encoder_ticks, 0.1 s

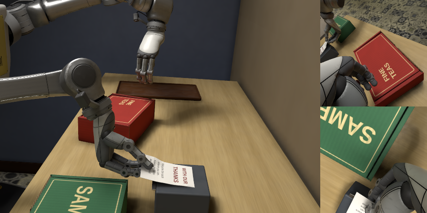R joints 64 59 -56 91 61 -70 -142, 833 -347 94, 93 9 -36, -35 -10 -93, 0, tips 17 44 134, 24 57 135, 6 55 135, -11 51 131. L joints 103 53 -88 88 125 -68 -39, 670 134 160, -1 24 -97, -1 97 24, 59, tips 12 -13 134, 24 -88 135, 7 -89 135, -11 -89 131. Torso joints 551. Base. Camera 1028 -963 473, -25 90 -35, 96 29 6
2777,2715,1410,3080,2737,1250,436,0,17,44,134,24,57,135,6,55,135,-11,51,131,3219,2654,1049,3051,3466,1275,1603,59,12,-13,134,24,-88,135,7,-89,135,-11,-89,131,551,0,0,2048

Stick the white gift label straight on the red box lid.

2788,2731,1421,3134,2738,1224,472,0,18,53,130,24,52,133,6,49,133,-11,51,131,3218,2654,1049,3050,3466,1275,1603,59,12,-13,134,24,-88,135,7,-89,136,-11,-89,131,551,0,0,2048
